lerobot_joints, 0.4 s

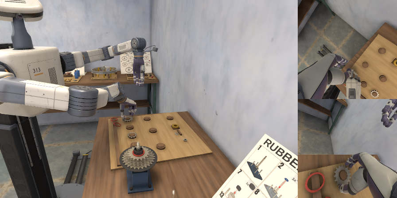R joints 80 -9 -102 85 59 -47 36, 408 263 42, 2 -1 -100, 33 94 0, 58, tips 15 10 125, 24 83 125, 6 84 125, -10 40 66, -21 39 59. L joints 95 77 -80 106 100 -100 131, 469 363 239, 12 -67 -74, 13 -73 68, 31, tips 24 -57 117, 21 -103 125, 4 -103 125, -12 -104 122, -28 -102 103. Torso joints 682. Base. Camera 734 -654 526, -19 91 -36, 98 21 0
{"right_j1.pos": 80.3, "right_j2.pos": -9.1, "right_j3.pos": -102.0, "right_j4.pos": 85.3, "right_j5.pos": 58.9, "right_j6.pos": -47.5, "right_j7.pos": 35.8, "right_grip.pos": 61, "right_thumb_x.pos": 14.7, "right_thumb_y.pos": 10.3, "right_thumb_z.pos": 124.7, "right_index_x.pos": 23.5, "right_index_y.pos": 83.2, "right_index_z.pos": 125.3, "right_middle_x.pos": 6.3, "right_middle_y.pos": 83.9, "right_middle_z.pos": 125.0, "right_ring_x.pos": -9.9, "right_ring_y.pos": 40.1, "right_ring_z.pos": 65.9, "right_little_x.pos": -21.3, "right_little_y.pos": 39.3, "right_little_z.pos": 59.3, "left_j1.pos": 95.3, "left_j2.pos": 76.7, "left_j3.pos": -80.2, "left_j4.pos": 105.8, "left_j5.pos": 99.7, "left_j6.pos": -100.4, "left_j7.pos": 130.7, "left_grip.pos": 33, "left_thumb_x.pos": 23.8, "left_thumb_y.pos": -57.0, "left_thumb_z.pos": 116.8, "left_index_x.pos": 21.2, "left_index_y.pos": -103.3, "left_index_z.pos": 125.0, "left_middle_x.pos": 4.2, "left_middle_y.pos": -103.3, "left_middle_z.pos": 125.3, "left_ring_x.pos": -12.5, "left_ring_y.pos": -103.7, "left_ring_z.pos": 121.8, "left_little_x.pos": -27.7, "left_little_y.pos": -102.3, "left_little_z.pos": 103.4, "t1.pos": 681.5, "forward.pos": 0.0, "left.pos": 0.0, "turn_left.pos": 0.0}

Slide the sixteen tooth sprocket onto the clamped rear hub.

{"right_j1.pos": 76.8, "right_j2.pos": -8.8, "right_j3.pos": -100.4, "right_j4.pos": 84.4, "right_j5.pos": 56.4, "right_j6.pos": -48.7, "right_j7.pos": 34.0, "right_grip.pos": 61, "right_thumb_x.pos": 14.8, "right_thumb_y.pos": 10.0, "right_thumb_z.pos": 124.7, "right_index_x.pos": 23.5, "right_index_y.pos": 83.1, "right_index_z.pos": 125.3, "right_middle_x.pos": 6.2, "right_middle_y.pos": 84.3, "right_middle_z.pos": 125.0, "right_ring_x.pos": -9.9, "right_ring_y.pos": 40.1, "right_ring_z.pos": 65.9, "right_little_x.pos": -21.1, "right_little_y.pos": 39.4, "right_little_z.pos": 59.4, "left_j1.pos": 95.2, "left_j2.pos": 76.6, "left_j3.pos": -80.3, "left_j4.pos": 105.6, "left_j5.pos": 99.7, "left_j6.pos": -100.3, "left_j7.pos": 130.6, "left_grip.pos": 32, "left_thumb_x.pos": 23.8, "left_thumb_y.pos": -57.0, "left_thumb_z.pos": 116.7, "left_index_x.pos": 21.1, "left_index_y.pos": -103.2, "left_index_z.pos": 125.4, "left_middle_x.pos": 4.1, "left_middle_y.pos": -103.7, "left_middle_z.pos": 125.6, "left_ring_x.pos": -12.5, "left_ring_y.pos": -103.7, "left_ring_z.pos": 121.8, "left_little_x.pos": -28.1, "left_little_y.pos": -102.4, "left_little_z.pos": 103.6, "t1.pos": 682.0, "forward.pos": 0.0, "left.pos": 0.1, "turn_left.pos": 0.0}
